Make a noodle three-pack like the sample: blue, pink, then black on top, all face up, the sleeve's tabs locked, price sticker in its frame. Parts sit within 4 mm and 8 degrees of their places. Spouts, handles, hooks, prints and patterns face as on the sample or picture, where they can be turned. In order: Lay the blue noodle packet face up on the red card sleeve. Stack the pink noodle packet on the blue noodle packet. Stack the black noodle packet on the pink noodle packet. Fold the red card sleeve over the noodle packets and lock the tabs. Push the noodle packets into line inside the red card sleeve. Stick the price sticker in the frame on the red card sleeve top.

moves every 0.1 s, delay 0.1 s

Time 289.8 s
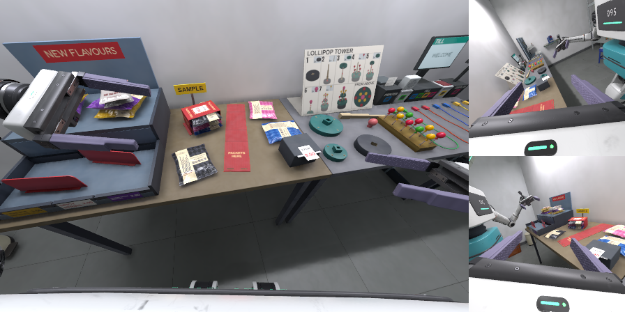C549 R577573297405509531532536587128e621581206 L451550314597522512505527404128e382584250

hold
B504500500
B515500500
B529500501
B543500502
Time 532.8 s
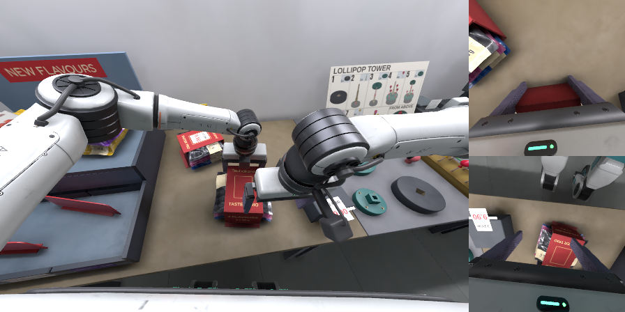C549 R525601289497599514401498488128e602539286 L505631331500600508600500497109e439537300

R535493512504494499500
R523495508503496499500
R514497505502497499500
R507499503
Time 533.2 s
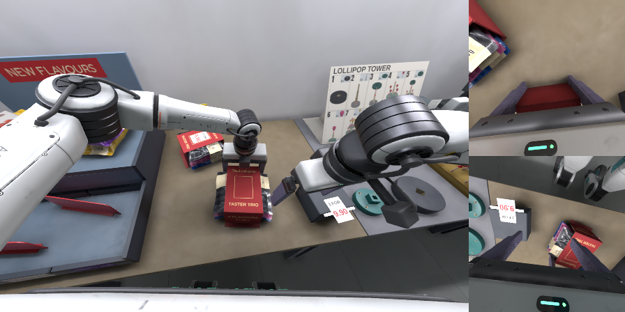C549 R540598295495598520403499478128e618539271 L505631331500600508600500497109e439537300

R502500501500500500500
R500500500
hold
hold
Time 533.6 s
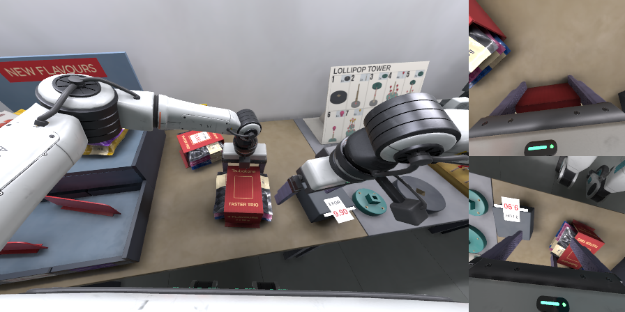C549 R542597295495598520403500476128e620539269 L505631331500600508600500497109e439537300

hold
hold
hold
hold
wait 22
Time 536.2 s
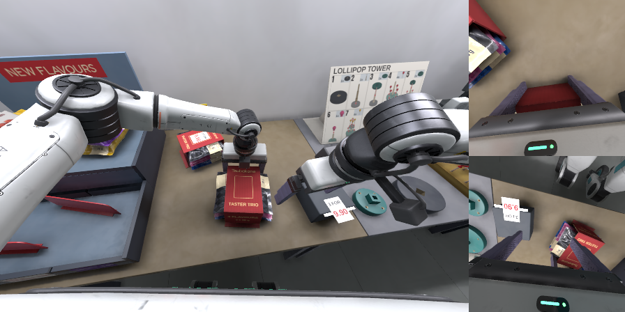C549 R542597295495598520403500476128e619538270 L505631331500600508600500497109e439537300

L500500500500499500519
hold
hold
hold
hold
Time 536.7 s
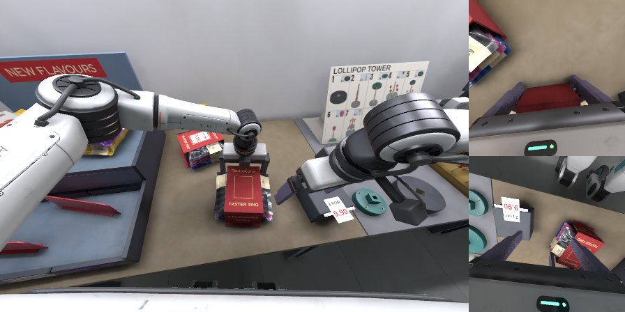C549 R542597295495598520403500476128e619539270 L505631331500600508600500498128e439537300

hold
hold
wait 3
L500499503
L500497507
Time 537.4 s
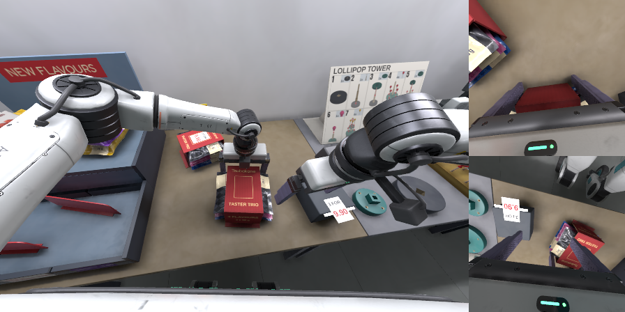C549 R542597295495598520403500476128e619538270 L505631331500600508600500498128e439537300

L501490508
L501479507
L500467506
L500456504
